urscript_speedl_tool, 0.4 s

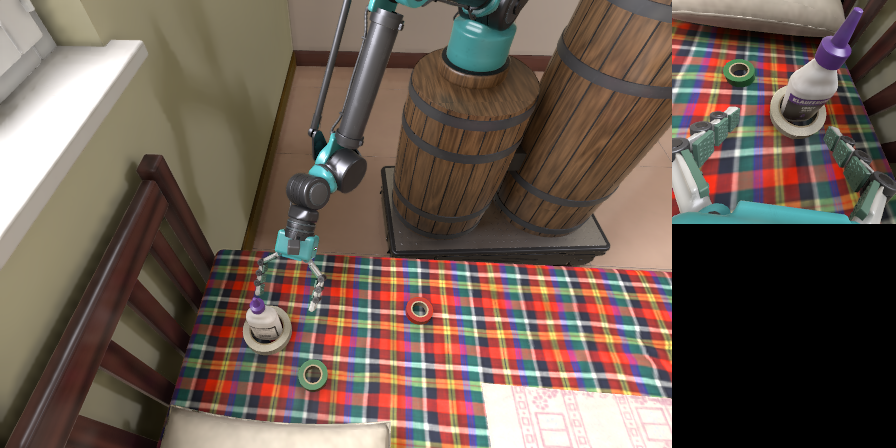R -128 784 367, -22 67 -70, -95 0 30, 116. Camera 851, -1 80 60, 100 2 0

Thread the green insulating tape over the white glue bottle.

speedl(in_tool([0.042, -0.208, -0.067, 0.05, -0.47, -0.07]), a=5)
rq_move(75)
